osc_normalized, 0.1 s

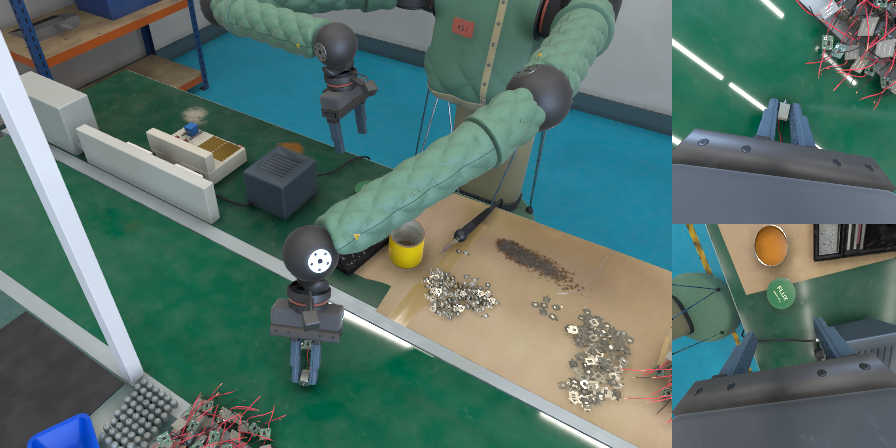R 675 -64 131, 0 18 -98, 100 0 0, 80. L 1165 168 21, 42 20 -88, 43 -90 0, 18. Camera 1568 524 822, -61 -43 -66, -57 82 -2

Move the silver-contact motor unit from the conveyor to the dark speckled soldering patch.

[0.000, 0.000, 0.000, 0.000, 0.000, 0.000, -0.45, 0.000, -0.002, 0.064, 0.000, 0.000, 0.000, 0.84]
